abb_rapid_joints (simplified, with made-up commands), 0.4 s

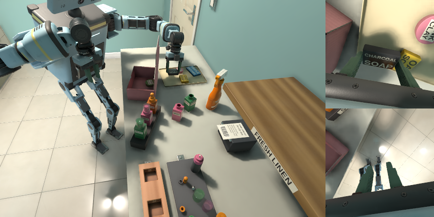R joints 137 45 -90 100 -68 104 -122, 460 -230 257, 0 0 -100, 0 -100 0, 30. L joints 106 49 -81 84 94 -80 -3, 582 281 72, 12 -26 -96, 62 78 -13, 72. Torso joints 451. Base. Camera 1061 -605 735, -36 59 -72, 83 56 4
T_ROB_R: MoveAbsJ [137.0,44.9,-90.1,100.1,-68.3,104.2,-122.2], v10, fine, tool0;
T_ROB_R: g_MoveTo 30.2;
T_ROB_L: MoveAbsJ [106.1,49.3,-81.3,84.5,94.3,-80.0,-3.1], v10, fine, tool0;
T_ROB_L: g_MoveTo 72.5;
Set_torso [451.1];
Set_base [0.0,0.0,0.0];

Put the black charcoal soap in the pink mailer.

T_ROB_R: MoveAbsJ [137.0,44.9,-90.1,100.2,-68.2,104.2,-122.1], v10, fine, tool0;
T_ROB_L: MoveAbsJ [116.1,43.3,-90.4,66.1,110.4,-111.5,11.6], v300, fine, tool0;
T_ROB_L: g_MoveTo 63.4;
Set_base [0.1,0.1,0.0];
